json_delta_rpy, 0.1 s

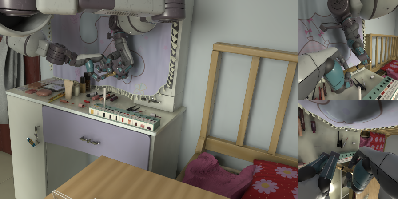R 626 -80 194, -76 6 -64, 45 -67 -59, 3, tips 24 40 133, 27 72 134, 9 56 78. L 670 -20 164, 23 -64 -73, -88 19 -44, 3, tips 25 -41 132, 27 -73 135, 9 -56 79. Base. Camera -440 -879 551, 82 46 -33, 51 -86 8

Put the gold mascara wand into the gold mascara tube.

{"right": {"position": {"x": -0.2, "y": 0.4, "z": 0.6}, "rotation": {"roll": 1.3, "pitch": -0.4, "yaw": 0.0}, "grip": 0.00}, "left": {"grip": 0.00}}
